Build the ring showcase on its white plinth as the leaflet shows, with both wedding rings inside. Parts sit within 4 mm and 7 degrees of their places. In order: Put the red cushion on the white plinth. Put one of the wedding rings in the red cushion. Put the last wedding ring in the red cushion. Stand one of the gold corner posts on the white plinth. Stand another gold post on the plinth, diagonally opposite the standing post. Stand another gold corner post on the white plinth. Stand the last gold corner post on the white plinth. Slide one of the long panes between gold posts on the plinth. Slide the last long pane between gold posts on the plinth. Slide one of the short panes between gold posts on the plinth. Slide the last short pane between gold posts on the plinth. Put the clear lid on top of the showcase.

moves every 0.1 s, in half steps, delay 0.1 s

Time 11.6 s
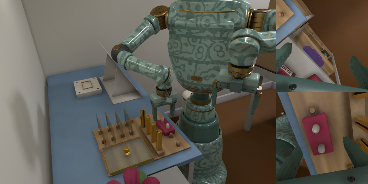C530 R520651452500600500407500463078e470588505 L572606399501600501588500452110e641549415

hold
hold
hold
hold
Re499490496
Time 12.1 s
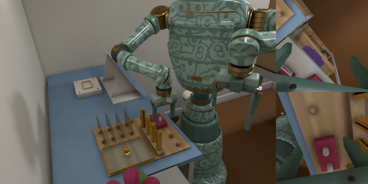C530 R520651452500600500407500462078e470588505 L572606399501600501588500452110e641549415

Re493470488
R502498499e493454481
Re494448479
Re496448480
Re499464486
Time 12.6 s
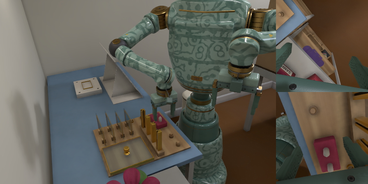C530 R520651452500600500407500462078e469580501 L572606399501600501588500452110e641549415

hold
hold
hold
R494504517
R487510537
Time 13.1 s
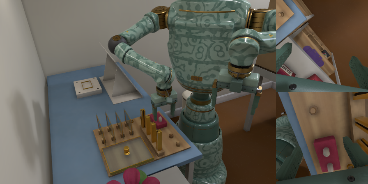C530 R520651452500600500407500462078e469575500 L572606399501600501588500452110e641549415

R478514558
R472518569
R471526572
R473532567
R482540546
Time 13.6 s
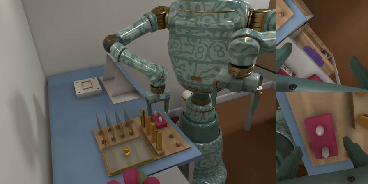C530 R514657468500600500407500462078e461577511 L572606399501600501588500452110e641549415

R492544523
R497538508
R499526503
R500514500
hold
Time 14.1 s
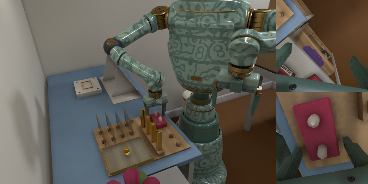C530 R512665473500600500407500462078e460582516 L572606398501600501588500453110e641549415

hold
R501498502500500500471
hold
hold
R500500500
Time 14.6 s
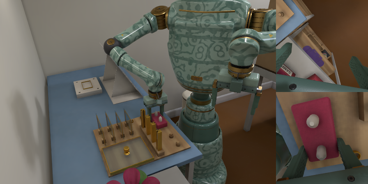C530 R512666473500600500407500462055e460582516 L572606399501600501588500452110e641549415

hold
R500500500500500500492
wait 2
R500476500
R503448501
R503420501
R501400502
R500390500
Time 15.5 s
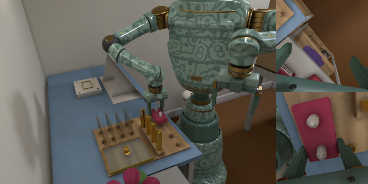C530 R512659473500600500407500462055e458577516 L572606399501600501588500452110e641549415

R497390499
R487402501501500502500
R474418500
R455442496
R438460495
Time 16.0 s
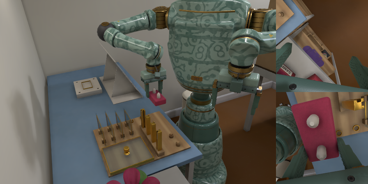C530 R509631472499600500407499463055e454562518 L572606399501600501588500452110e641549415

R420480493501500502500
R406496492
R397508489
R390512490
R387514491500500504500
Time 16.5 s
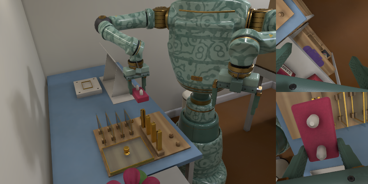C530 R487626470499600501407499463055e449557531 L572606399501600501588500453110e641549415

R386514494
R387516504
R390518516499502503500
R397518533
R404518547499500503500
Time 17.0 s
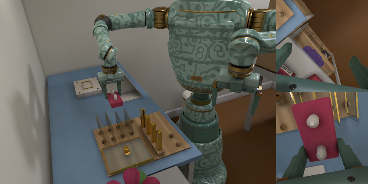C530 R460630469497600501407498463055e448558540 L572606398501600501588500453110e641549415

R410520560500500504500e497498557
R413520569e499498556
R416520575
R416520576501500502500
R417520578
